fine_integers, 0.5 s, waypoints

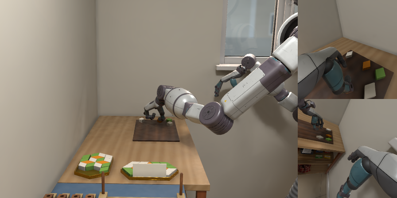R 528 -315 1004, 0 -1 -100, 100 0 0, 119, tips 21 -14 152, 30 130 154, 6 130 155. L 839 36 866, 4 -38 -93, -99 -12 1, 19, tips 24 -30 133, 25 -86 136, 9 -55 93. Base. Camera -196 1636 1384, 55 -81 -20, -83 -56 1
52846,-31521,100362,22157,22196,-94,11900,2131,-1358,15191,2994,12958,15361,576,13026,15452,83914,3567,86573,21306,-18912,4089,1946,2418,-3032,13286,2517,-8572,13553,895,-5464,9258,0,0,0

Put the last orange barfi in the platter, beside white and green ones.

52801,-31484,100350,22161,22208,-64,11900,2125,-1353,15192,2996,12954,15362,572,13023,15453,86659,-5947,85581,20607,-19574,4078,1946,2423,-3009,13287,2496,-8575,13545,896,-5465,9270,-2,1,0
